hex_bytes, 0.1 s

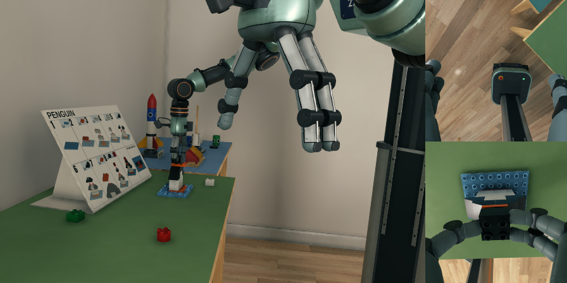R -103 244 1139, 0 100 0, 12 0 99, 26, tips 0 -23 129, 12 20 130, -12 20 130. L 57 35 367, 0 100 0, -53 0 85, 126, tips 0 75 145, 12 -74 147, -12 -74 147. Base. Camera 349, 1 15 99, 100 -6 0

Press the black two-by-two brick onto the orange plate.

8047F6827800800800E948008008008008008008008008007FE7FC7FF800800800000800800800800800800800800800800800800
